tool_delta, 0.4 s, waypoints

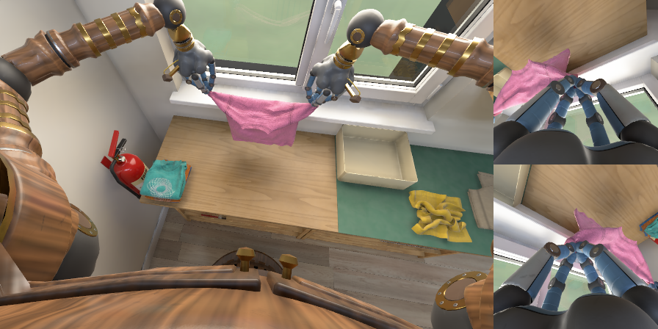R 252 600 585, -14 98 13, -93 -17 32, 1, tips 0 -9 179, 9 1 181, 1 12 180, -11 3 180. L -156 600 651, 17 98 8, -98 17 -9, 0, tips 0 9 180, 11 2 183, -1 -11 182, -12 -1 182. Base. Camera 1867, 0 88 47, 100 0 0

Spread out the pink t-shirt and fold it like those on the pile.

R502494536500500500499t500528481i459499467m499460470r541497468 L501506537500500500500t500471480i453498465m501544467r545501466 B500500500
